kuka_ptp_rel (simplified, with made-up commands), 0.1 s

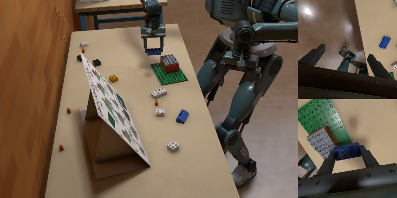R joints 95 52 -108 128 -96 77 19, 345 -182 103, 0 0 -100, 84 -54 0, 62. L joints 123 80 -119 116 -84 92 -114, 370 379 198, 0 1 -100, 51 -86 -1, 110. Torso joints 332. Base. Camera 1271 1176 977, -45 -69 -58, -82 57 -4

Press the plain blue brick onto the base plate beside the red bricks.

R: PTP_REL {A1 -0.61, A2 -4.51, A3 0.83, A4 -0.14, A5 -0.30, A6 0.29, A7 1.89}
R: GRIP(53.7)
